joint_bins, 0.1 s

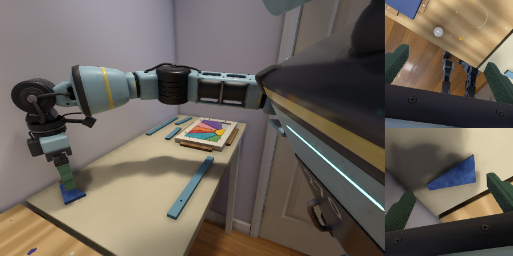R joints 126 12 -98 47 -81 88 165, 676 -147 59, 0 1 -100, -76 65 0, 104. L joints 152 36 -95 86 -66 105 -128, 523 207 272, 0 0 -100, 0 -100 0, 110. Torso joints 352. Base. Camera 306 192 336, 9 -92 -37, -100 -9 -1

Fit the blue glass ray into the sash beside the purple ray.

127 126 128 125 128 127 127 240 128 128 128 128 128 128 128 255 128 128 128 128
